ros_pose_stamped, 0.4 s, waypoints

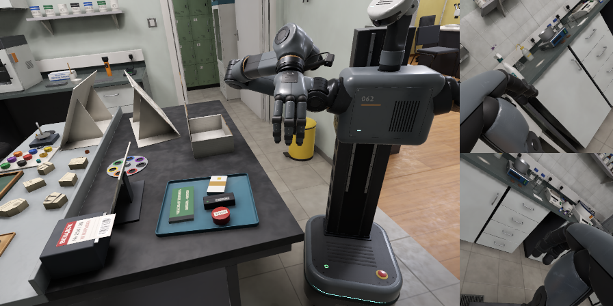R 485 -289 249, 20 0 -98, 98 0 20, 73, tips 17 2 124, 28 91 125, 6 92 125, -17 92 121. L 536 244 188, 35 1 -94, -94 0 -35, 96, tips 17 13 122, 29 -106 123, 6 -107 125, -18 -107 121. Base. Camera 1022 -284 500, -84 -25 -48, -24 97 -8
right_pose: {position: {x: 0.4847, y: -0.2888, z: 0.2491}, orientation: {x: 0.703, y: 0.704, z: 0.072, w: 0.071}}
right_gripper: {position: 0.0730}
right_thumb: {thumb_x: 0.0170, thumb_y: 0.0020, thumb_z: 0.1242}
right_index: {index_x: 0.0276, index_y: 0.0912, index_z: 0.1250}
right_middle: {middle_x: 0.0056, middle_y: 0.0917, middle_z: 0.1246}
right_ring: {ring_x: -0.0166, ring_y: 0.0920, ring_z: 0.1211}
left_pose: {position: {x: 0.5365, y: 0.2436, z: 0.1883}, orientation: {x: -0.697, y: 0.694, z: -0.123, w: 0.131}}
left_gripper: {position: 0.0960}
left_thumb: {thumb_x: 0.0169, thumb_y: 0.0127, thumb_z: 0.1219}
left_index: {index_x: 0.0291, index_y: -0.1060, index_z: 0.1235}
left_middle: {middle_x: 0.0056, middle_y: -0.1070, middle_z: 0.1246}
left_ring: {ring_x: -0.0180, ring_y: -0.1070, ring_z: 0.1210}
base: {forward: 0.0000, left: 0.0000, turn_left: 0.000}

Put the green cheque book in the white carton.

right_pose: {position: {x: 0.4884, y: -0.2886, z: 0.2471}, orientation: {x: 0.703, y: 0.704, z: 0.070, w: 0.069}}
right_gripper: {position: 0.0729}
right_thumb: {thumb_x: 0.0171, thumb_y: 0.0017, thumb_z: 0.1241}
right_index: {index_x: 0.0274, index_y: 0.0914, index_z: 0.1249}
right_middle: {middle_x: 0.0056, middle_y: 0.0921, middle_z: 0.1246}
right_ring: {ring_x: -0.0169, ring_y: 0.0918, ring_z: 0.1211}
left_pose: {position: {x: 0.5398, y: 0.2437, z: 0.1862}, orientation: {x: -0.698, y: 0.694, z: -0.121, w: 0.129}}
left_thumb: {thumb_x: 0.0168, thumb_y: 0.0126, thumb_z: 0.1220}
left_middle: {middle_x: 0.0056, middle_y: -0.1069, middle_z: 0.1246}
base: {forward: 0.0004, left: 0.0000, turn_left: -0.037}
